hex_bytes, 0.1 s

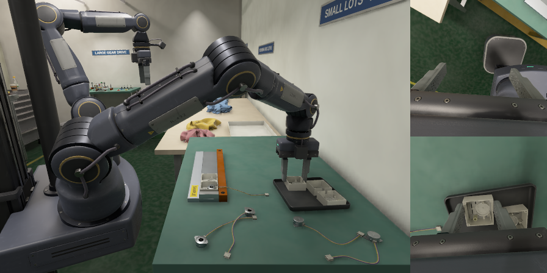R 265 348 685, 0 100 0, 100 0 -3, 50. L -255 76 1060, 0 100 0, 39 0 -92, 110. Base. Camera 1259, -1 29 96, 100 2 0

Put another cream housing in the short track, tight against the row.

8047F9793800800800918800800800800800800000800800800
